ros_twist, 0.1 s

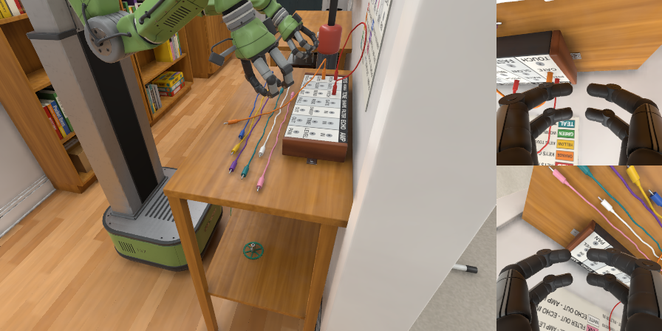R 575 -232 927, 43 4 -90, -60 76 -25, 18, tips 19 -17 130, 18 17 131, -18 17 130, -18 -17 131. L 605 253 867, 75 -13 -64, 17 99 -1, 16, tips 18 16 131, 18 -16 131, -18 -16 130, -18 16 131. Base. Camera 689 -800 1183, -25 75 -61, 96 28 -4

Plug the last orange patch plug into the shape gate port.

right_twist: {linear: {x: 0.000, y: 0.000, z: 0.000}, angular: {x: 0.00, y: 0.00, z: 0.00}}
right_gripper: {position: 0.018}
right_thumb: {thumb_x: 0.000, thumb_y: 0.000, thumb_z: 0.000}
right_index: {index_x: 0.000, index_y: 0.000, index_z: 0.000}
right_middle: {middle_x: 0.000, middle_y: 0.000, middle_z: 0.000}
right_ring: {ring_x: 0.000, ring_y: 0.000, ring_z: 0.000}
left_twist: {linear: {x: -0.079, y: -0.094, z: 0.047}, angular: {x: -0.17, y: 0.51, z: 0.17}}
left_gripper: {position: 0.016}
left_thumb: {thumb_x: 0.000, thumb_y: 0.000, thumb_z: 0.000}
left_index: {index_x: 0.000, index_y: 0.000, index_z: 0.000}
left_middle: {middle_x: 0.000, middle_y: 0.000, middle_z: 0.000}
left_ring: {ring_x: 0.000, ring_y: 0.000, ring_z: 0.000}
cmd_vel: {linear: {x: 0.000, y: 0.000}, angular: {z: 0.00}}
